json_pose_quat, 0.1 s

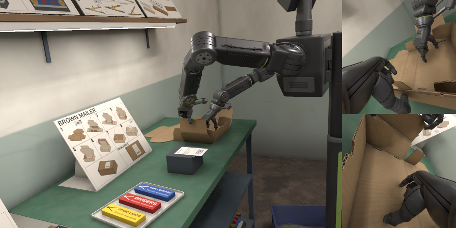R 525 -30 13, 1 0 -100, 52 85 0, 48, tips 13 -2 104, 13 81 105, 5 37 63, -8 34 56, -18 33 50. L 538 150 118, 8 -15 -98, -65 74 -17, 32, tips 13 -9 91, 13 -70 92, 5 -37 63, -8 -34 56, -17 -33 50. Base. Camera -210 1387 517, 55 -80 -24, -83 -54 -9
{"right": {"position": [0.525, -0.030, 0.013], "rotation": [0.003, 0.273, 0.962, 0.001], "gripper": 0.048, "thumb": [0.013, -0.002, 0.104], "index": [0.013, 0.081, 0.105], "middle": [0.005, 0.037, 0.063], "ring": [-0.008, 0.034, 0.056], "little": [-0.018, 0.033, 0.050]}, "left": {"position": [0.538, 0.150, 0.118], "rotation": [0.012, -0.351, 0.932, -0.086], "gripper": 0.032, "thumb": [0.013, -0.009, 0.091], "index": [0.013, -0.070, 0.092], "middle": [0.005, -0.037, 0.063], "ring": [-0.008, -0.034, 0.056], "little": [-0.017, -0.033, 0.050]}, "base": [0.000, 0.000, 0.000]}

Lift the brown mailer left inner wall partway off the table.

{"right": {"position": [0.523, -0.032, -0.005], "rotation": [0.000, 0.270, 0.963, -0.001], "gripper": 0.033, "thumb": [0.013, 0.009, 0.104], "index": [0.015, 0.071, 0.106], "middle": [0.005, 0.037, 0.062], "ring": [-0.009, 0.034, 0.056]}, "left": {"position": [0.541, 0.127, 0.127], "rotation": [0.010, -0.351, 0.932, -0.086], "gripper": 0.031, "thumb": [0.013, -0.010, 0.090], "middle": [0.005, -0.036, 0.062], "little": [-0.017, -0.033, 0.051]}}
